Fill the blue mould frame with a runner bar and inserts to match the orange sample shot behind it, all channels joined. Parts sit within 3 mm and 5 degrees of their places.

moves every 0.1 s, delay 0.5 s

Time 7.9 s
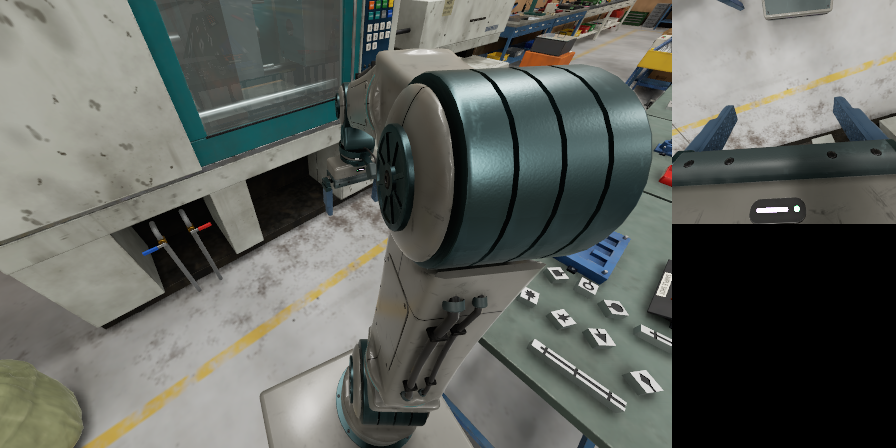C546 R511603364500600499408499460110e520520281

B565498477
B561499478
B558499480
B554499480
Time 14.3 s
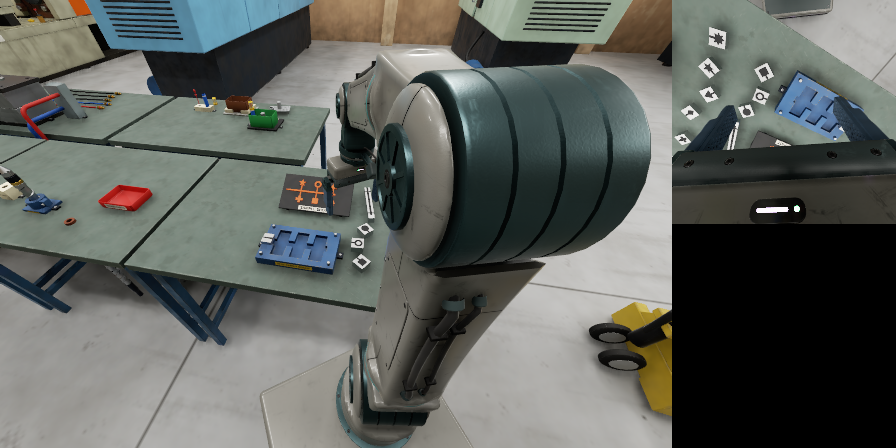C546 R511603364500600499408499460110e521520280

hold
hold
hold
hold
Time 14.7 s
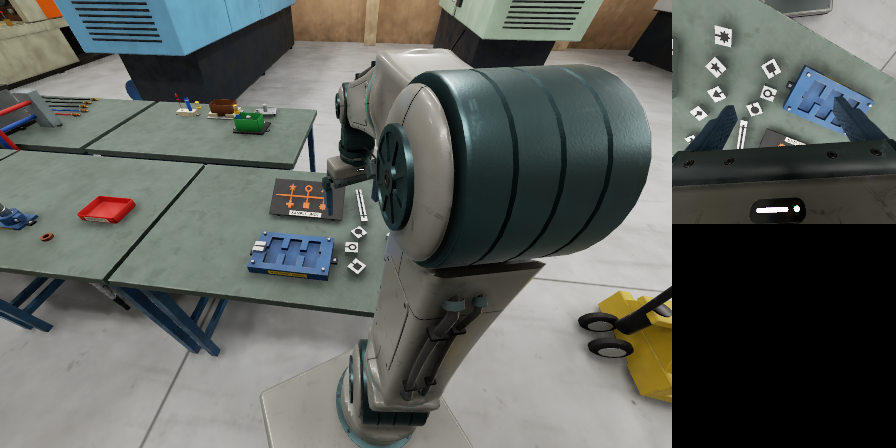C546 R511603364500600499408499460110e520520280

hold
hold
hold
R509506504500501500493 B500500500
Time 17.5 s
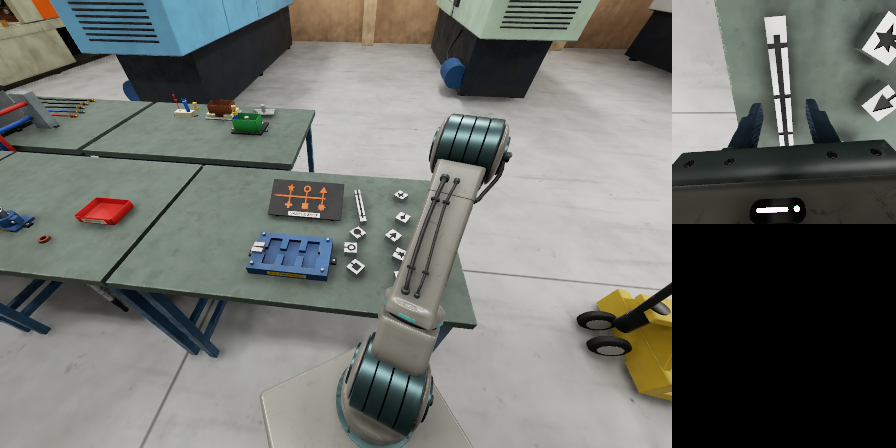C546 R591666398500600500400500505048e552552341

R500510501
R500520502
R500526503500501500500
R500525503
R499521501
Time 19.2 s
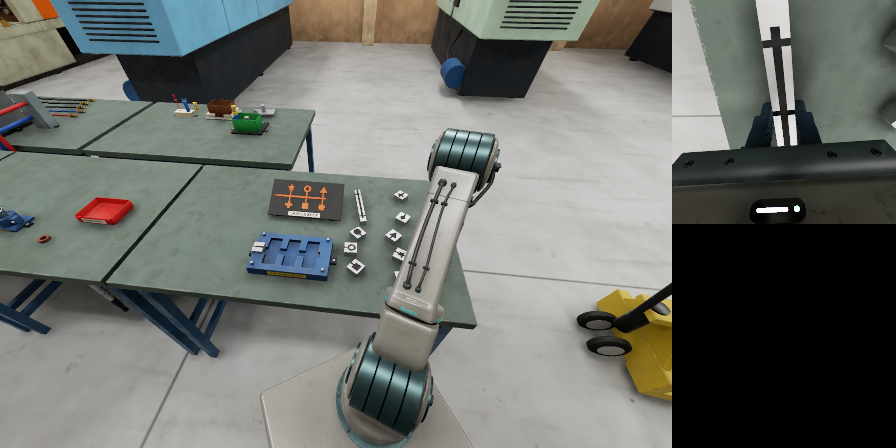C546 R591680400500600500400500506024e555560347

R488456499501496500500
R474447497501491500500
R457456496500486500500
R442473495500481500500
R433487493500478500500
R432490494500477500500
R431492493500478500500
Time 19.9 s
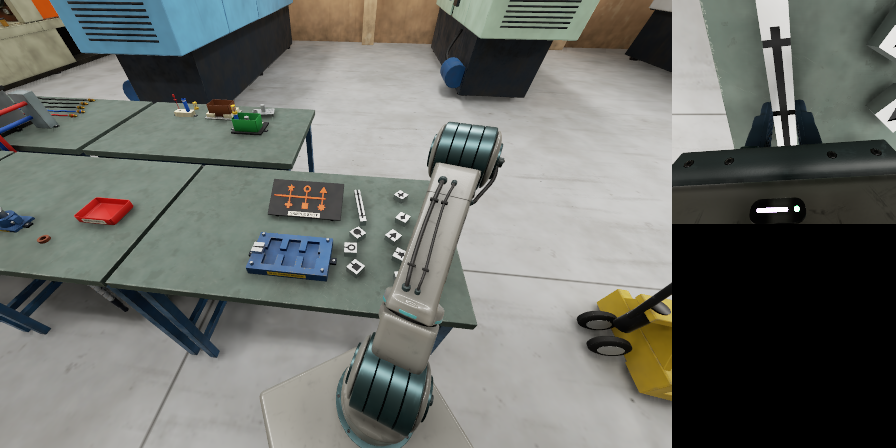C546 R587668399500600500400500502024e550550341

R431494493500478500500
R431495493500477500500
R431496493500477500500
R431497493500477500500
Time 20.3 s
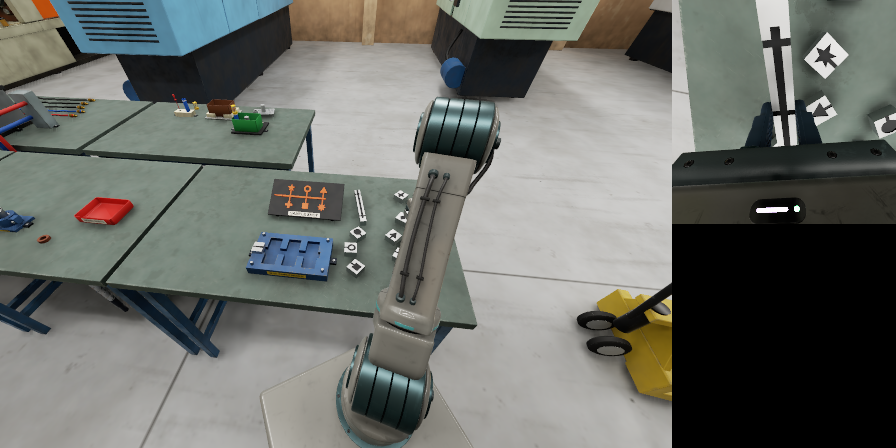C546 R563659397500600500404500473024e538541334

R431497493500478501500
R431498493500478501500
R432499493500477500500
R431500493500477500500
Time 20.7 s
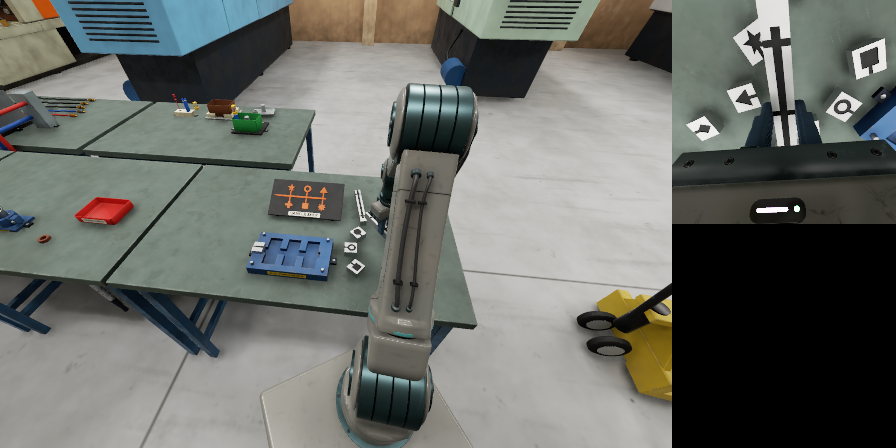C546 R534657394500600501418500443024e528537331

R431500493500478500500
R433501493500478500500
R437502493500479500500
R448505494500483501500
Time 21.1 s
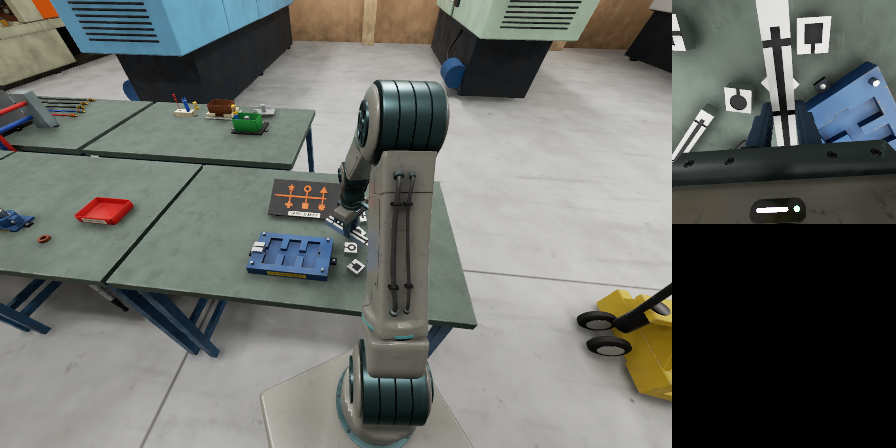C546 R505658391500600500441500419024e517536331

R460509495500487501500
R479511498500493500500
R492511499500497500500
R500505500
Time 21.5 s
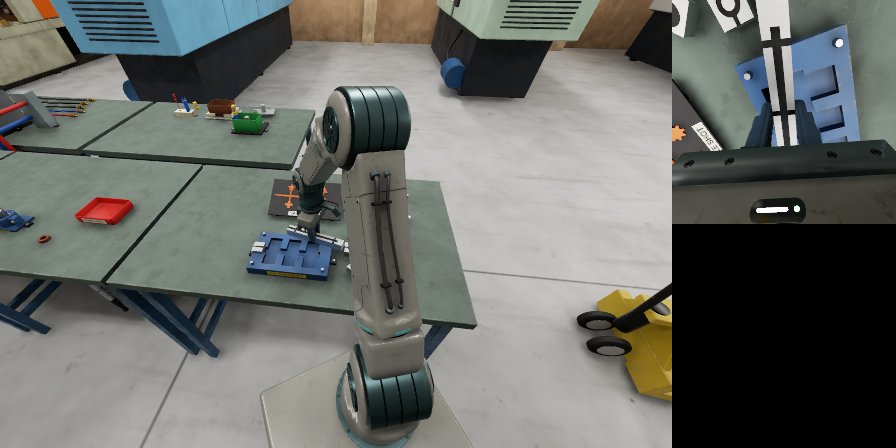C546 R480659388500600500467500405024e509539333

hold
R501496500
R500497499
hold
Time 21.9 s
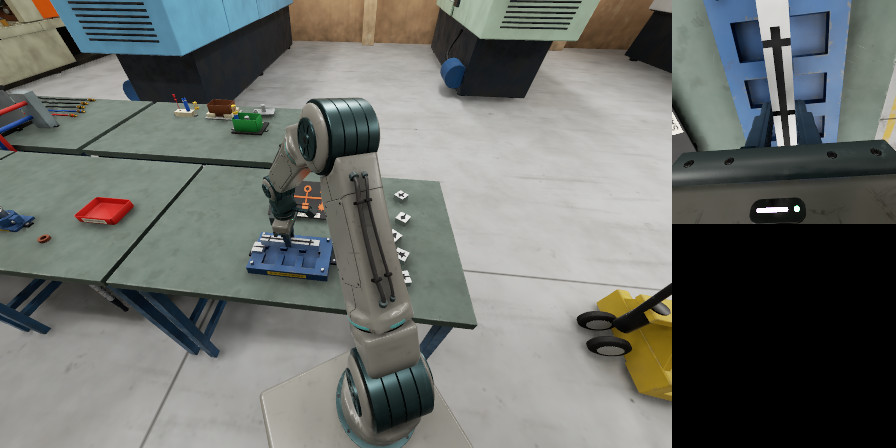C546 R463664386500600500487500401024e501543337

hold
hold
R501496499
hold
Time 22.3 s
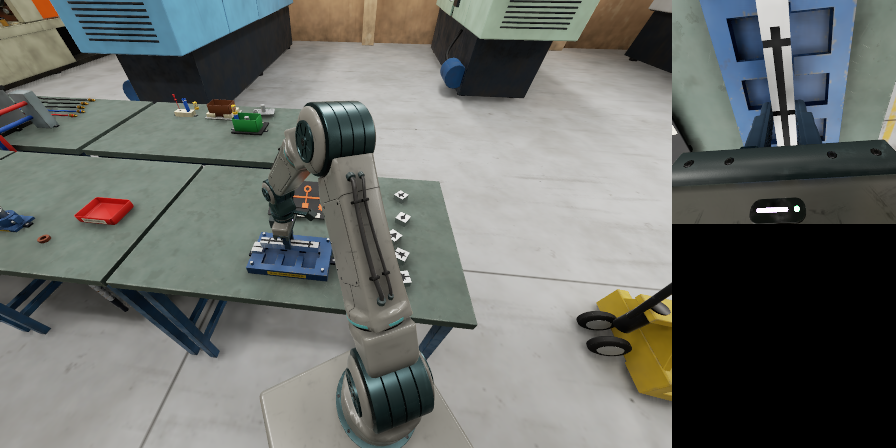C546 R462666386500600500487500401024e501545338

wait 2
R502498498
R503499497
R502500498
R501502499
R499504499
R499506499
R499506500
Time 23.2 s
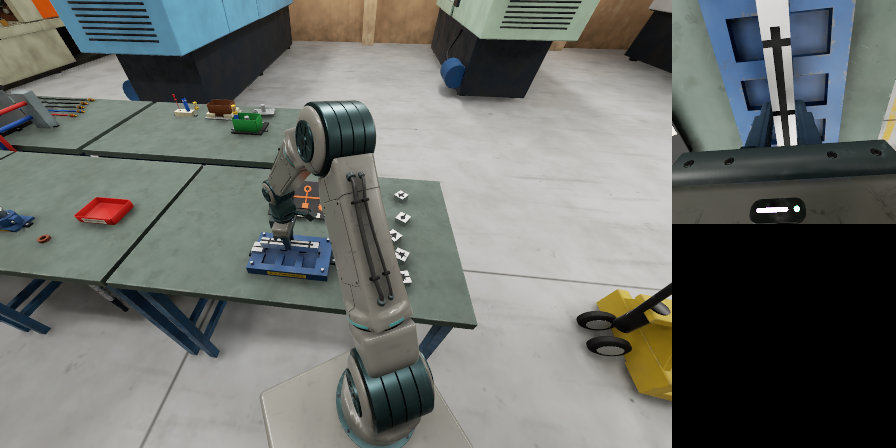C546 R463666386500600500487500401024e501544338

R500505500
R500504500
R500505499
R500505499
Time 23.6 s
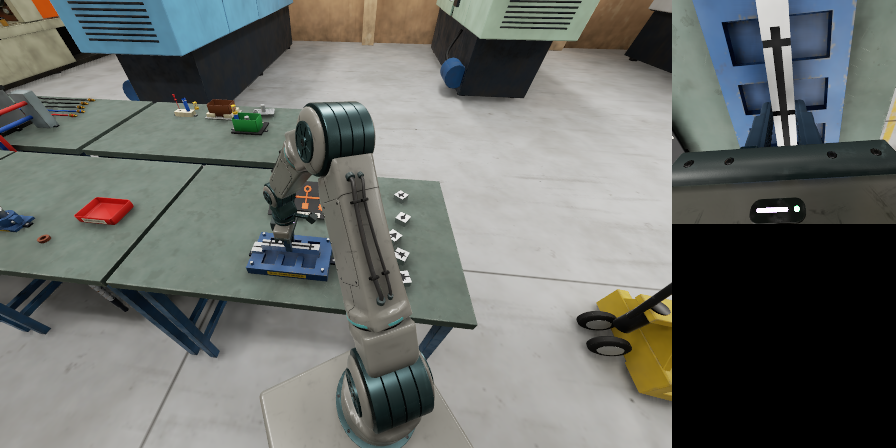C546 R463668386500600500487500401024e500545338

R500504499
R500501500
hold
hold
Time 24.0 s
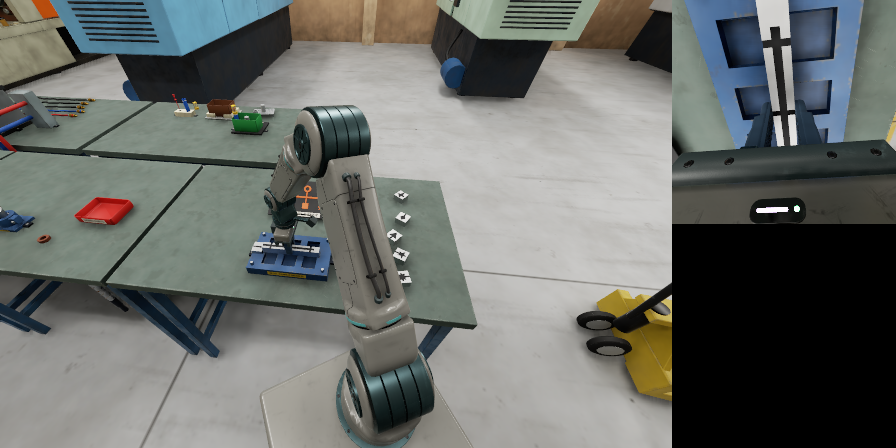C546 R463672386500600500487500401024e499547340

R500501499500500500510
R500501499500500500509
hold
hold
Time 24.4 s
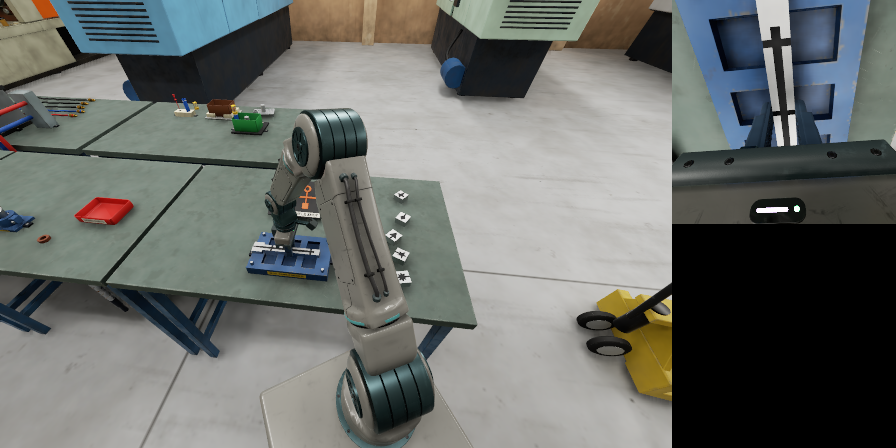C546 R463674386500600500487500401024e498549342

R501494500
R501483500
R510475497500504500512
R528473493500510500500
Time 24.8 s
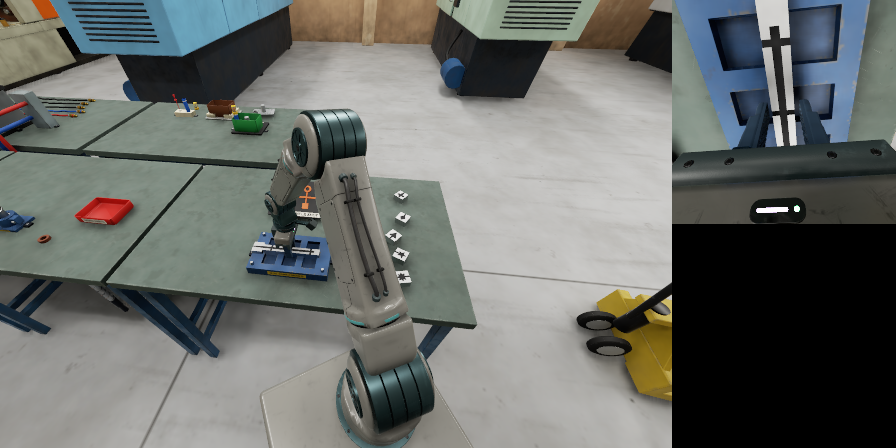C546 R462675386500600500487500401033e498549342

R546479489500515500522
R557489487500518500500
R561497485500519500507
R562500485500520500500
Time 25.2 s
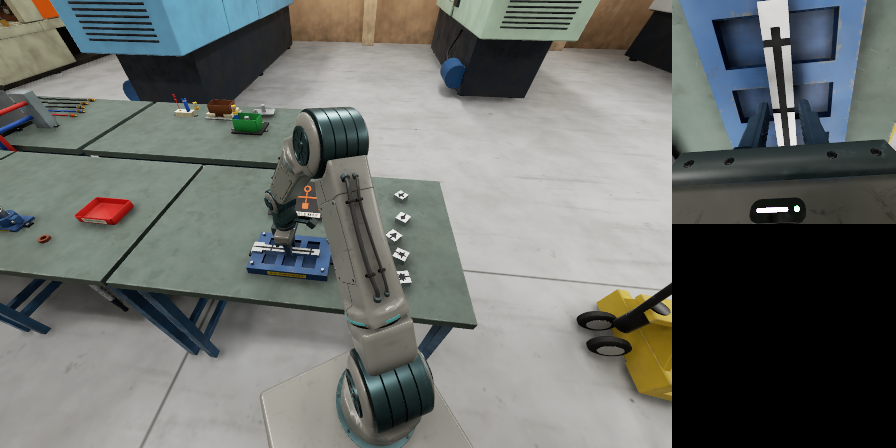C546 R463670386500600500487500401033e500545338

R561500485500520500500
R559502485500519500500
R551506487499516500500
R539511491499513499500
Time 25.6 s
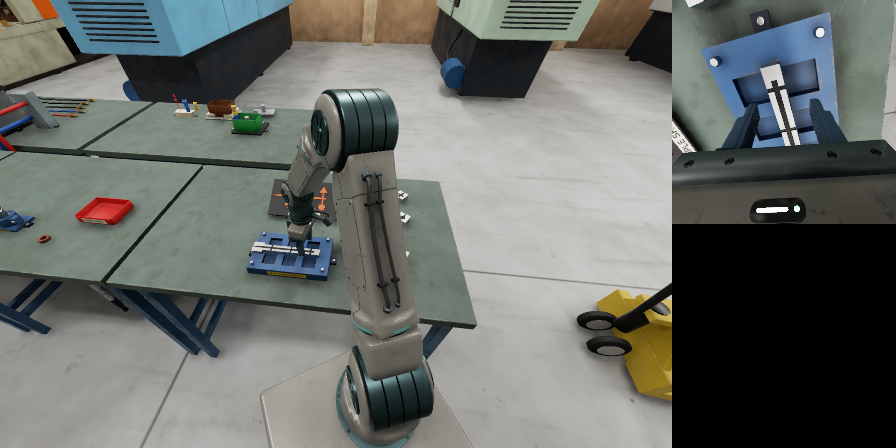C546 R483663381500600500465500406064e511536330

R525514494500509499503
R512514497
R504510499500501500500
R501505500
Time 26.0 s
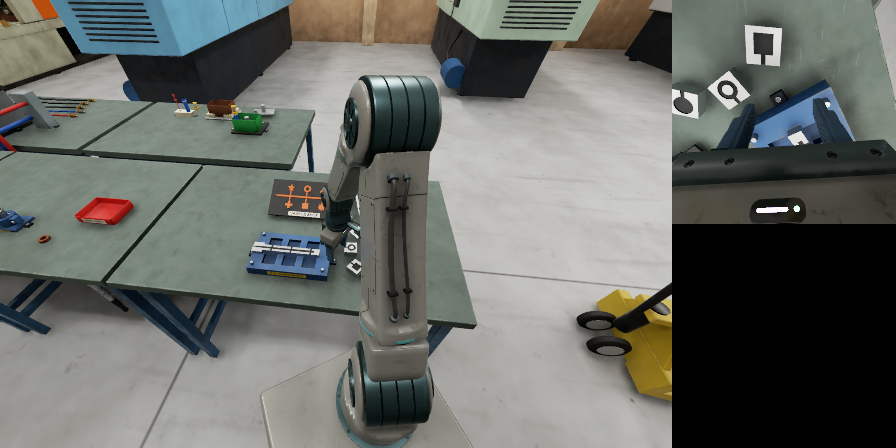C546 R508664375499600501440500420064e520533326

hold
hold
hold
hold
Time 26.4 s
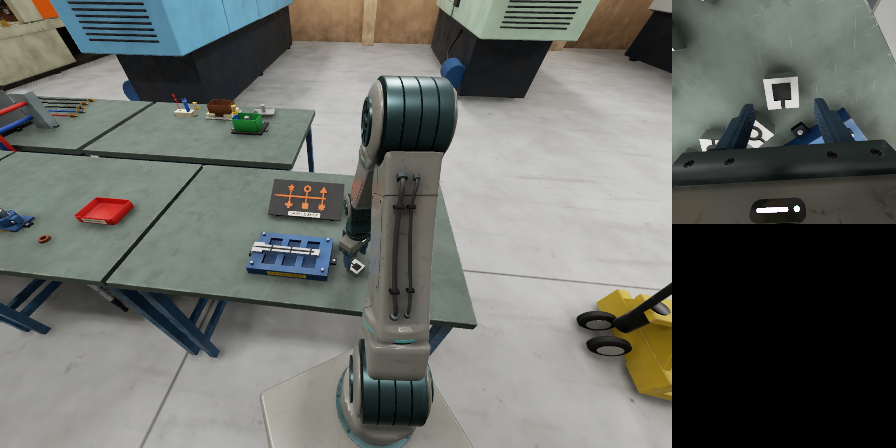C546 R517669372500600500432500427067e522534328

hold
hold
R500499501
hold
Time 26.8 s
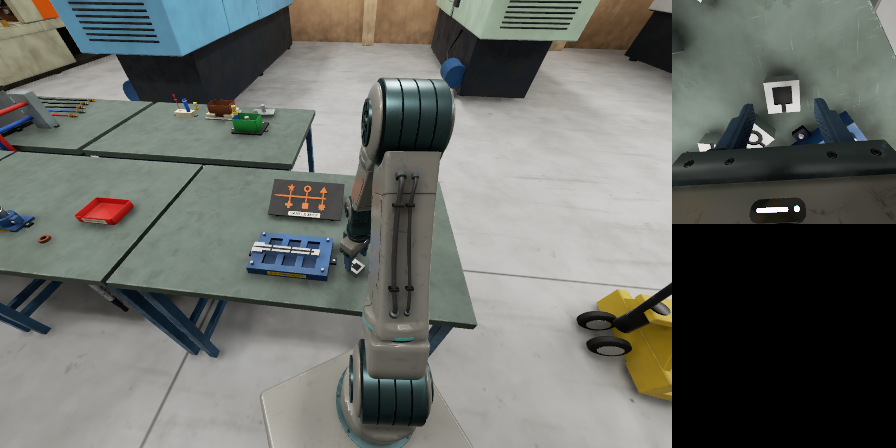C546 R517670372500600500432500427067e522535329

R500500501
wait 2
R500507500
R500514499
R501519499
R501519499
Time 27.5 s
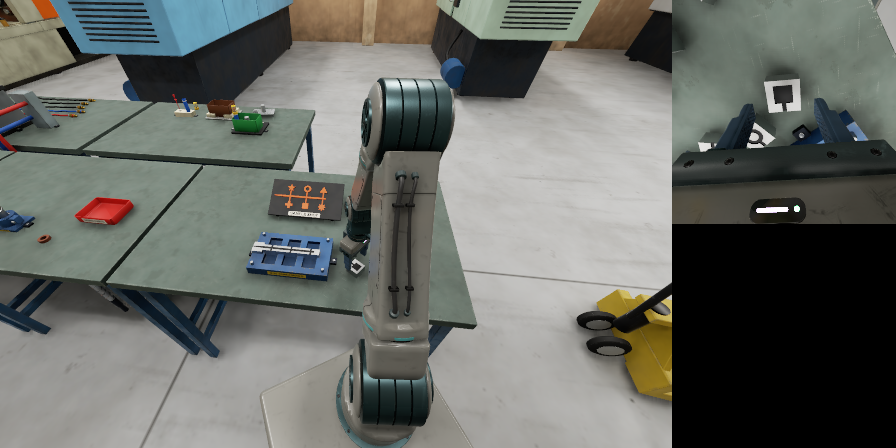C546 R517670373500600500432500427067e522535329

R501515499
R500510500
hold
R500501500
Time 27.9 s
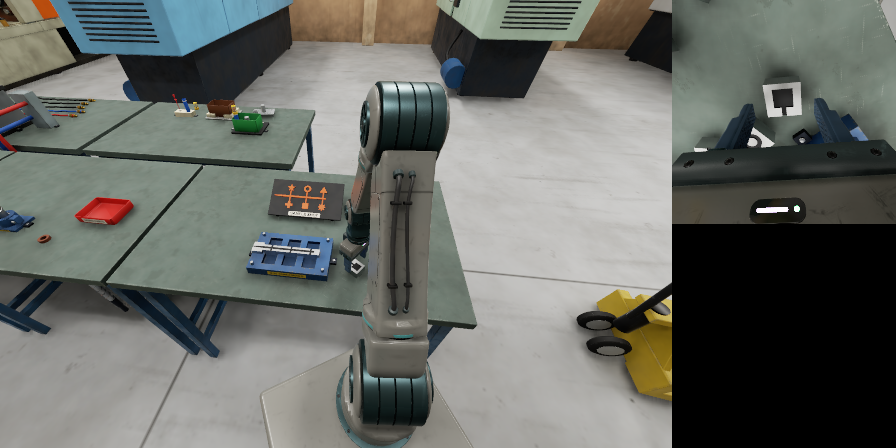C546 R517675372500600500432500427067e522538333

hold
R500500500500500500467
hold
hold
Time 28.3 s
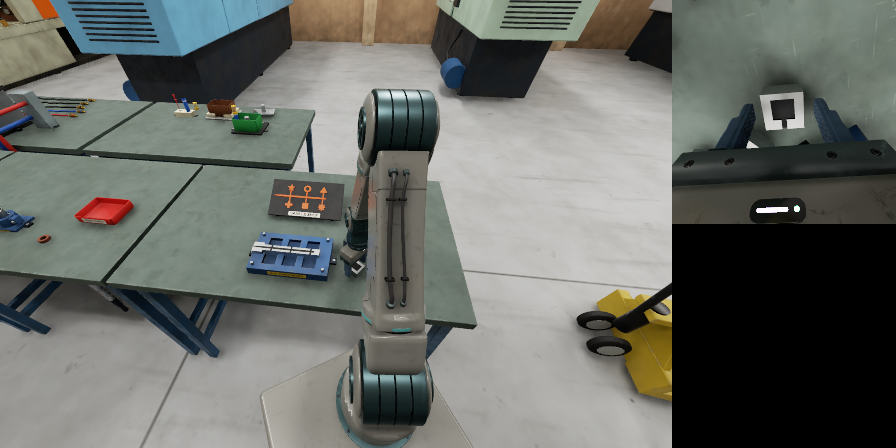C546 R517679372500600500432500427067e522540336

hold
hold
hold
R500490500
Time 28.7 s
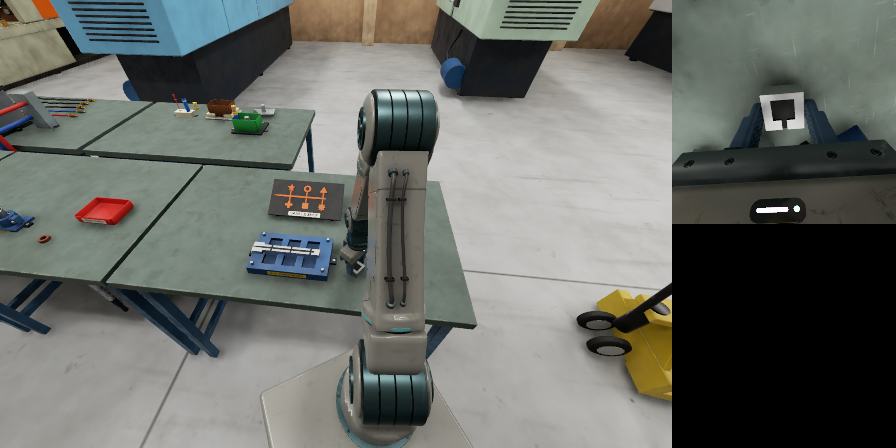C546 R517679372500600500432500427043e522540337

R499478500500501500500
R495463500500503500500
R487455501500507500500
R471459503500514500500
R456471504500521500500
R445484505500525500500
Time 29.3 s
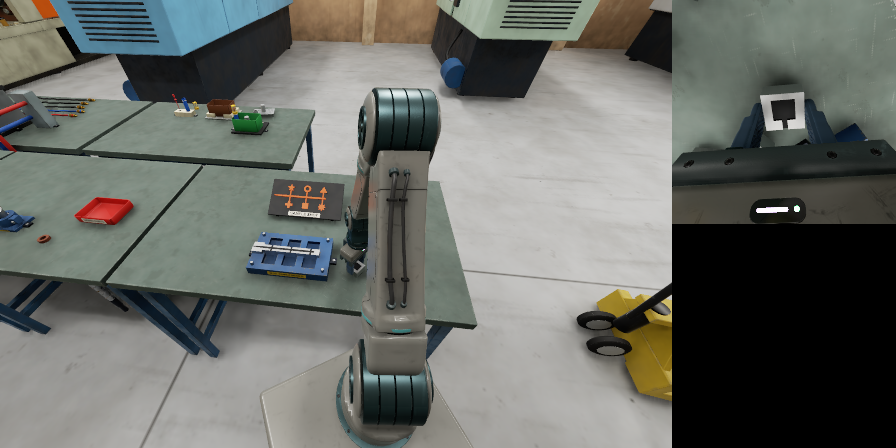C546 R517676372500600500431500427044e522538333

R440492505500528500500
R439498505500529501500
R440500505500529501500
R443501505500528500500
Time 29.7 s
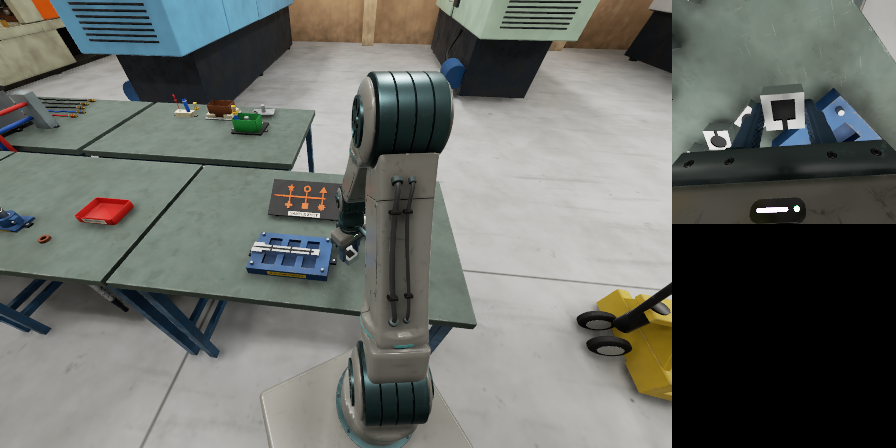C546 R506660373500600500419500442044e516531322

R447503504500526500500
R459508503501521501500
R472512502501514501500
R486513501500508500500
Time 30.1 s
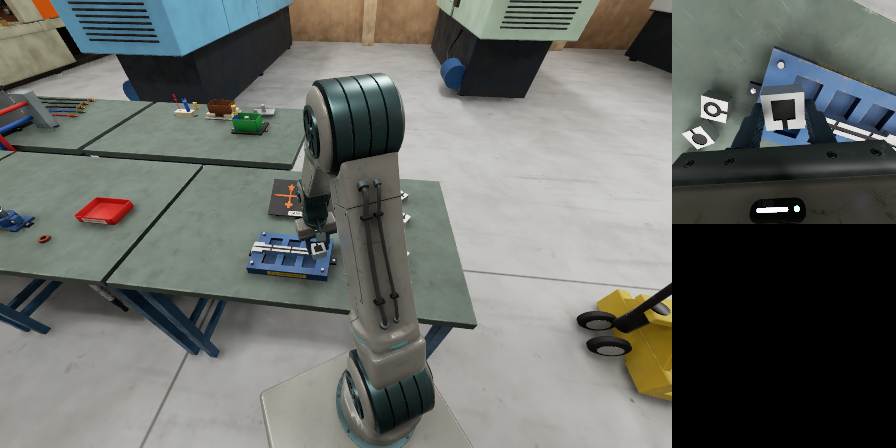C546 R481659375500600499402500480044e502533322

R495511501500503500500
hold
R501500500
hold
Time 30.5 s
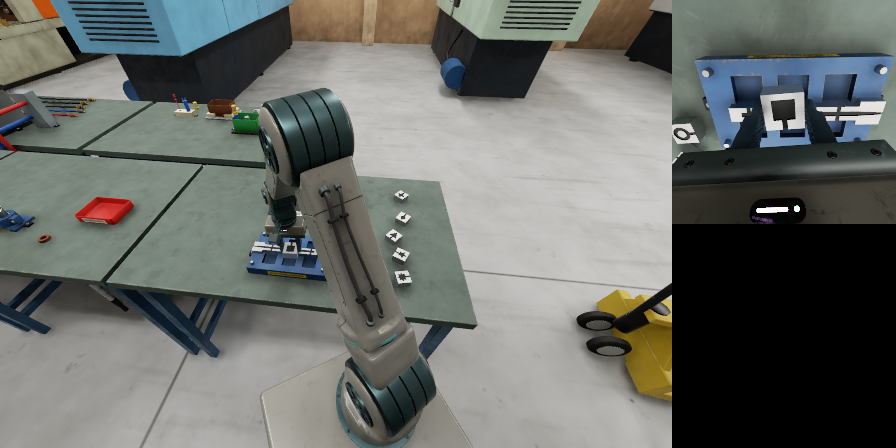C546 R464661377500600500400500508044e492537324

R500499500
R500500500
R501503500
R502507500
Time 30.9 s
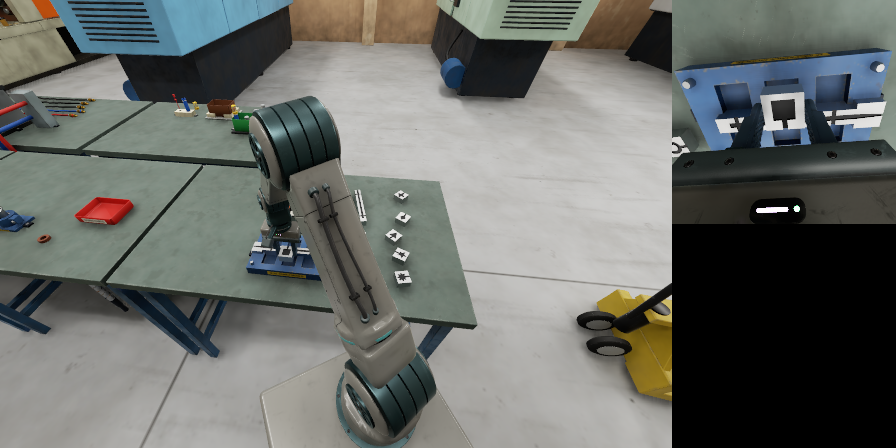C546 R462665377500600500401500513044e488540326

R502510501
R501512501
R500511501
R500510500
R500509500
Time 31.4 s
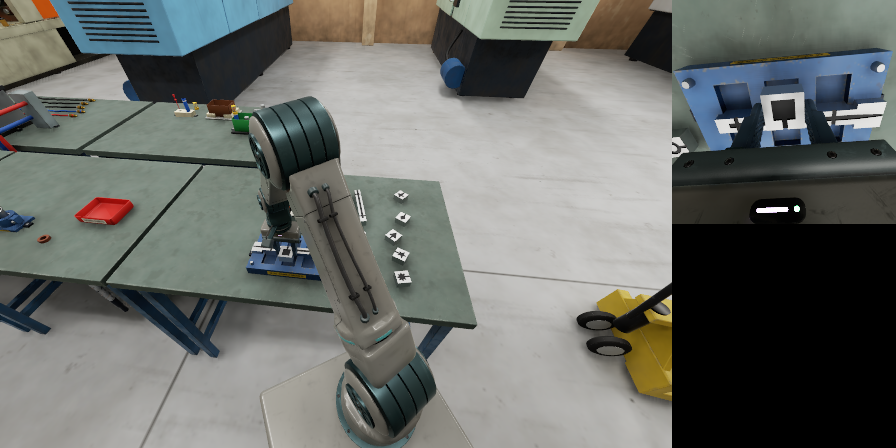C546 R462666377500600500401500513044e488541327

R500508500
R500504500
hold
hold
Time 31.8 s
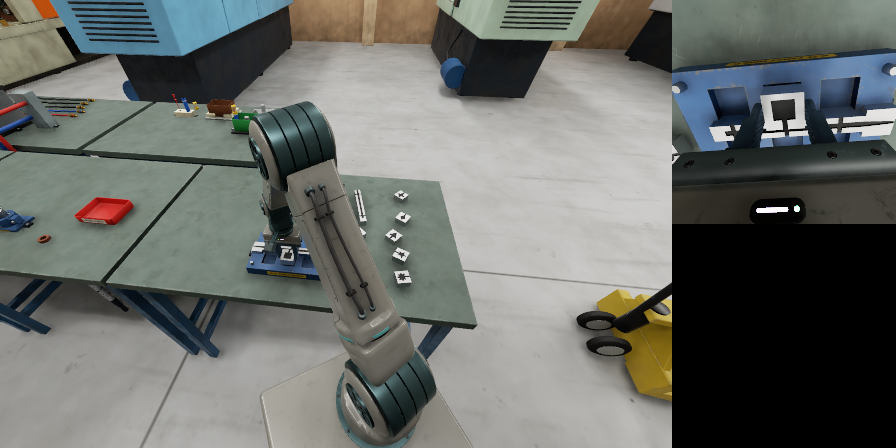C546 R462671378500600500401500513044e486543329

R500501500500500500510
hold
hold
hold
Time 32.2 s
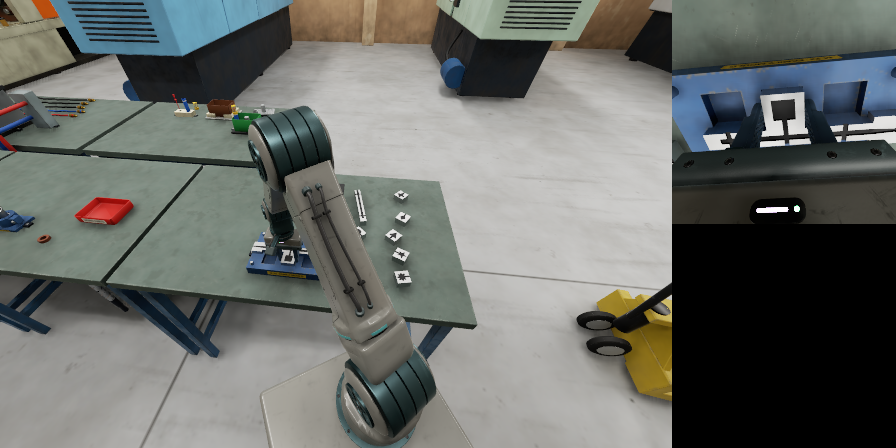C546 R462675378500600500401500513044e485545331

R501493499
R501483499
R510475503500502500503
R527473509500506500500
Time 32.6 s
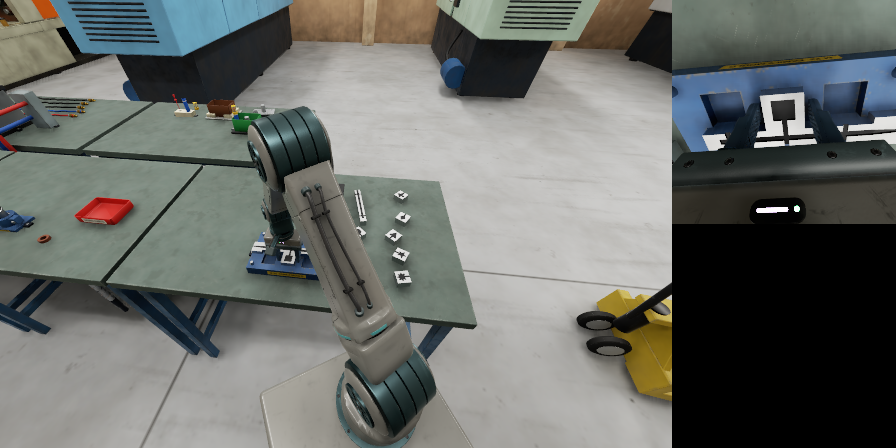C546 R462675378501600500401501513054e485545331

R545479515500510500500
R556488519499512500500
R560495520499513500505
R561497521500514500500
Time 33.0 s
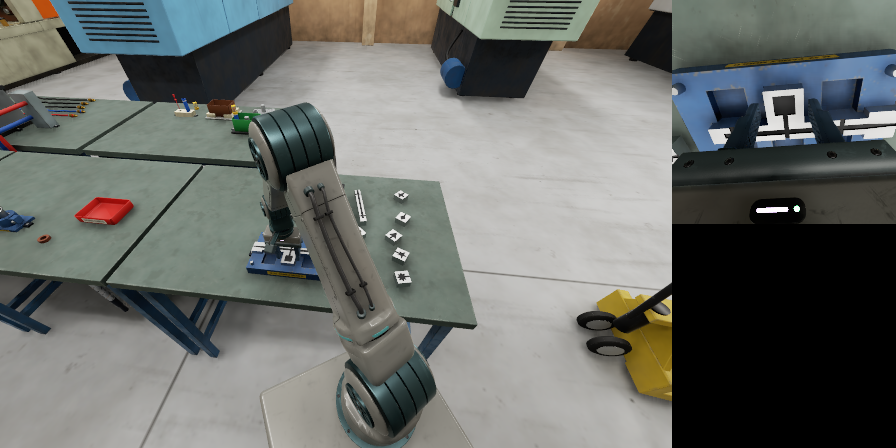C546 R462670378500600500401500513054e486544330

R561498520501514500500
R561498520500514500500
R561500520500513500503
R561501521500513500500
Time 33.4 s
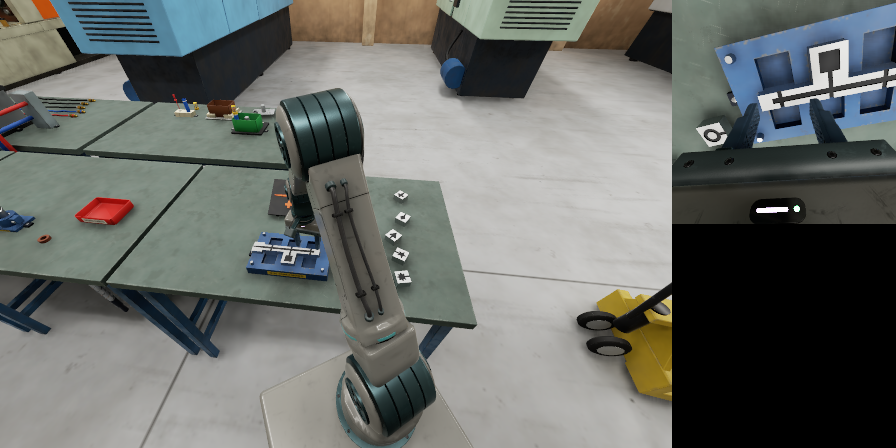C546 R481663384500600499404500527062e496539328

R562501520500514499500
R561501520500514499500
R559503519501513500500
R557504519501512500500
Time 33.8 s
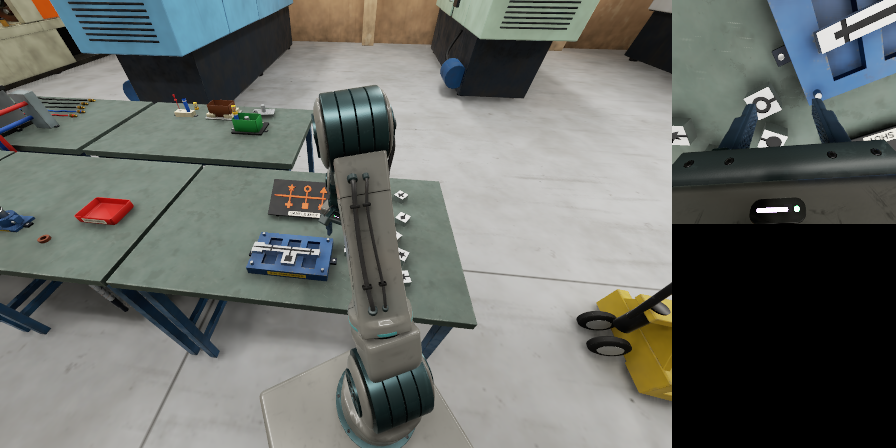C546 R507662393500600499411500546065e506539332

R550506516500511500500
R539511512500509499500
R525514508500506499500
R512514504
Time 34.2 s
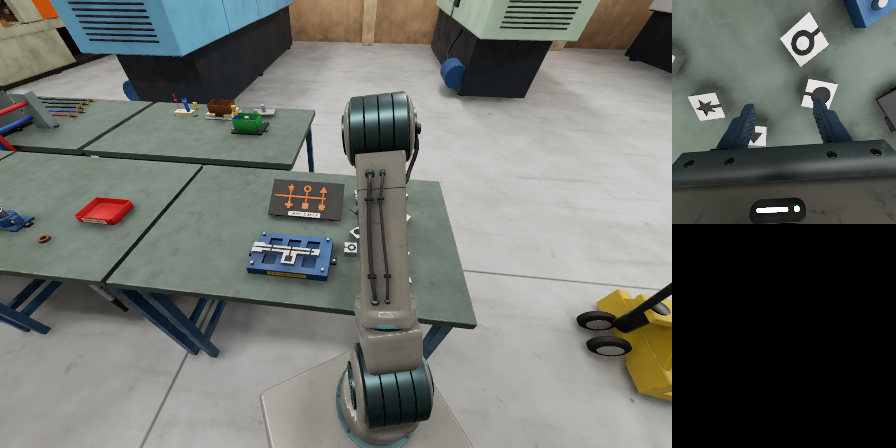C546 R536663402500600500424500565065e519544341

R503510501
R500505500501500500500
hold
hold
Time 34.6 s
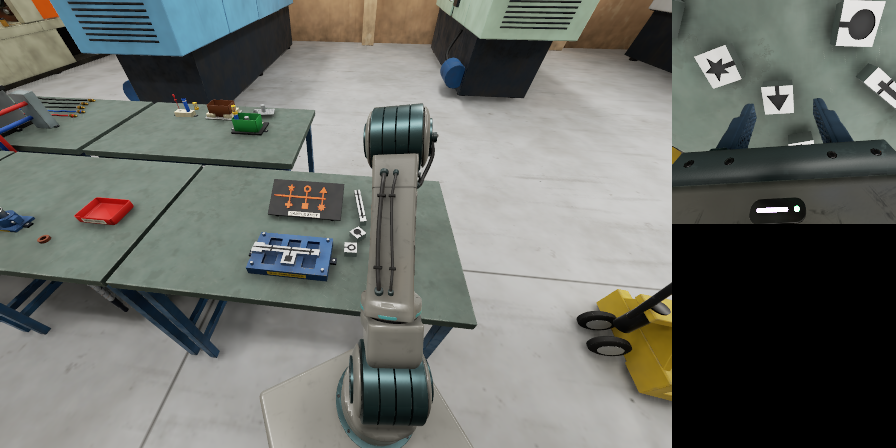C546 R552666407500600500433500574065e525549346

hold
R500506500
R500513499
R500519498
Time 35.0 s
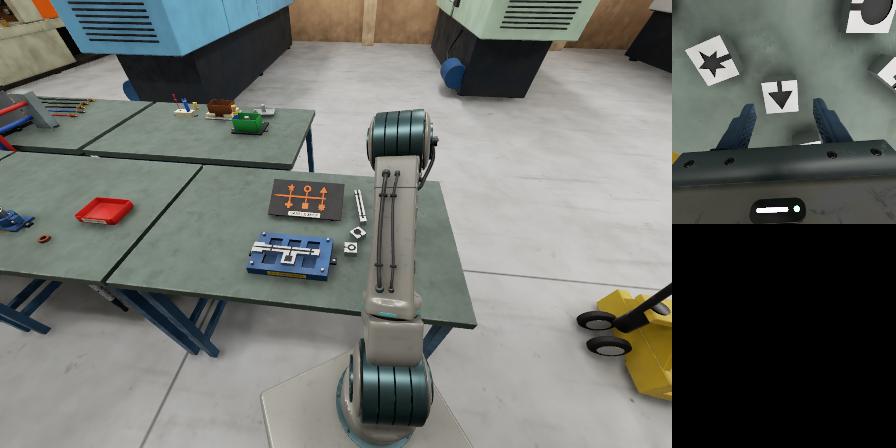C546 R554670408500600500434500575065e527552349

R501520498
R501516498
R501510499
hold
R500501500
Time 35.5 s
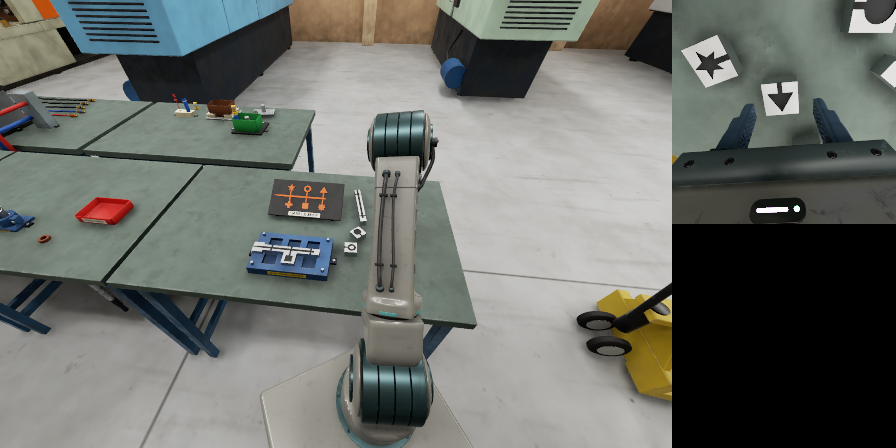C546 R554672408500600500433500575065e528553350

R500500500500500500469
hold
hold
hold
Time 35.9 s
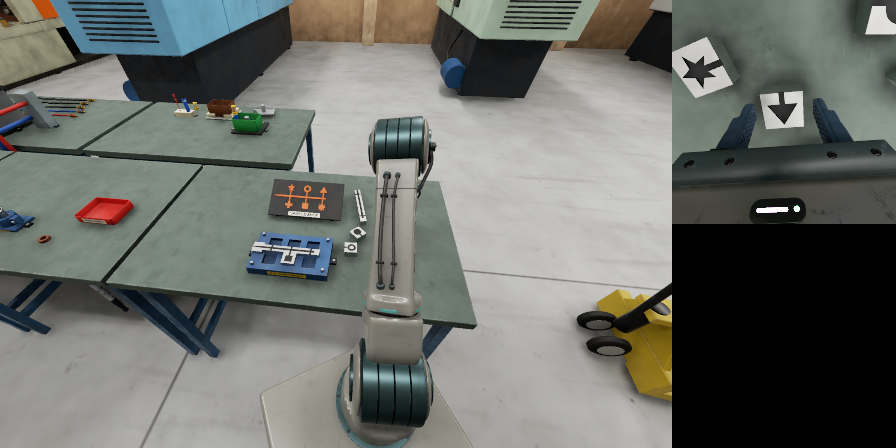C546 R554679407500600500434500575065e529557352

hold
hold
R499489500
R498476499
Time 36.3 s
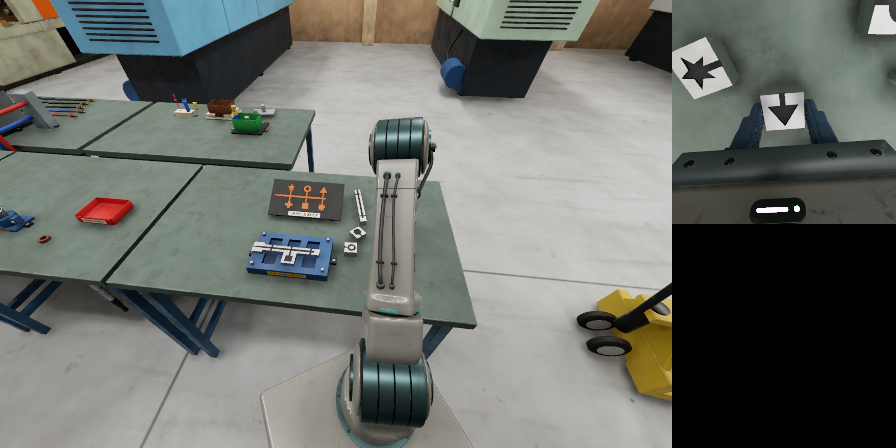C546 R554679407500600500434500575043e529557352

R491461498500498500500
R482454496500495500500
R466459494500490500500
R452471491500486500500
R442484489500484500500
